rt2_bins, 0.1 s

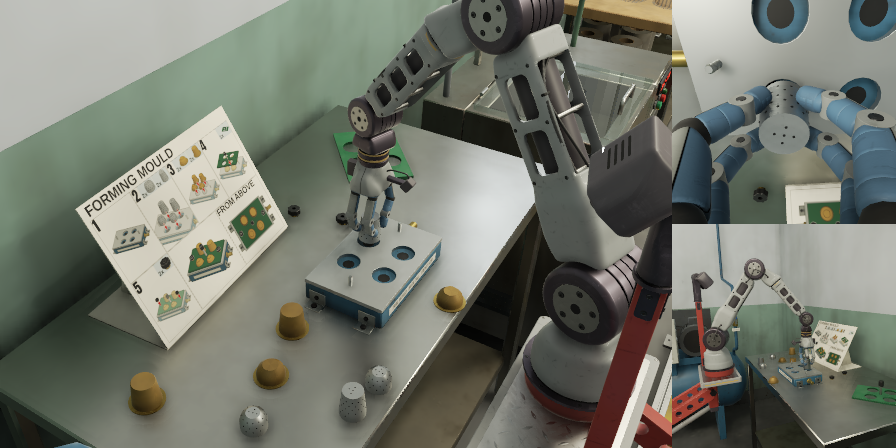R 746 -161 96, 1 0 -100, 0 100 0, 18, tips 19 -16 146, 18 17 146, -18 18 146, -18 -18 146. Base. Camera 185 892 981, 42 -68 -60, -85 -52 0

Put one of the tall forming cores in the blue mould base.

0 129 128 125 128 128 128 249 128 128 128 128 128 128 128 128 128 128 128 128 128 128 128
